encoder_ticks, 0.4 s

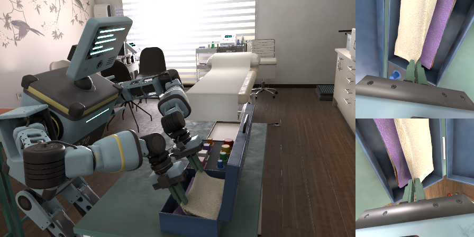R joints 126 47 -102 108 -112 70 -23, 582 -225 96, 43 0 -90, 90 -1 43, 6. L joints 132 8 -110 89 -103 68 -4, 585 -12 96, 44 0 -90, -90 1 -43, 4. Torso joints 375. Base. Camera 850 -1016 654, -30 90 -32, 95 30 -7
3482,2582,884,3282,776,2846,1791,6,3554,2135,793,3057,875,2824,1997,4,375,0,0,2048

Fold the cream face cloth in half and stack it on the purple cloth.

3461,2608,872,3345,705,2837,1849,7,3549,2139,771,3122,806,2818,2083,0,375,0,0,2048
